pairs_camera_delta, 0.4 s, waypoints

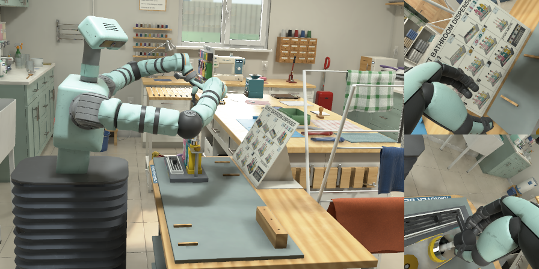R -27 -19 1848, -2 96 27, -64 -22 74, 17, tips 12 23 104, 20 53 105, 6 53 105. L -6 -133 2044, -4 97 24, -98 -8 17, 39, tips 13 -13 104, 20 -65 105, 5 -65 105. Base. Camera 631, 5 -97 -24

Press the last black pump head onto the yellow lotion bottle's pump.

R: position x=+0 y=+3 z=+0 grip=-15 thumb thumb_x=+2 thumb_y=+16 thumb_z=-5 index index_x=-1 index_y=-6 index_z=-2 middle middle_x=+0 middle_y=-8 middle_z=-3 | L: position x=+0 y=+0 z=+0 rotation rx=-0.1 ry=+0.0 rz=-0.1 grip=+1 thumb thumb_x=+0 thumb_y=+0 thumb_z=+0 index index_x=+0 index_y=+0 index_z=+0 middle middle_x=+0 middle_y=+0 middle_z=+0 | base forward=+0 left=+0 turn_left=+0.0
